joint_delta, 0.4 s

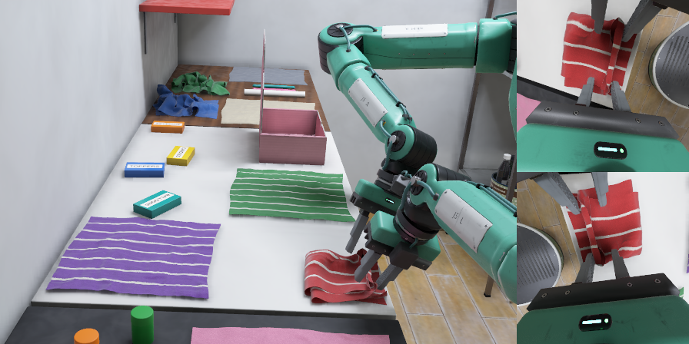R joints 85 19 -112 123 45 -69 28, 448 32 36, 37 24 -90, 93 -8 37, 32. L joints 66 50 -93 133 43 -69 -3, 447 124 36, 35 -25 -90, -93 -1 -36, 32. Torso joints 617. Base. Camera 675 976 570, -3 -93 -38, -100 1 4

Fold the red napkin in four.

R508494513538508465527500 L502509508547501467531500 B500500500
